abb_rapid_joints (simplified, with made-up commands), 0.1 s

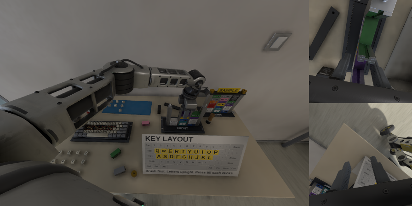R joints 110 94 -102 127 -86 97 -36, 300 -379 260, 0 0 -100, -94 35 0, 44. L joints 82 3 -98 60 -93 79 -15, 512 -9 121, 0 0 -100, -95 -30 0, 44. Torso joints 481. Base. Head 19 45. Camera 117 27 556, 67 23 -71, 33 -94 0
T_ROB_R: MoveAbsJ [110.0,93.8,-101.7,127.1,-86.1,97.3,-36.0], v10, fine, tool0;
T_ROB_R: g_MoveTo 43.8;
T_ROB_L: MoveAbsJ [81.5,3.0,-97.9,59.7,-93.0,78.8,-14.8], v10, fine, tool0;
T_ROB_L: g_MoveTo 43.8;
Set_torso [480.7];
Set_base [0.0,0.0,0.0];
Set_head [19.1,45.0];

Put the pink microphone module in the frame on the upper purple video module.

T_ROB_L: MoveAbsJ [83.2,3.6,-97.1,61.2,-92.2,80.4,-14.2], v80, fine, tool0;
Set_base [-0.2,0.0,0.0];
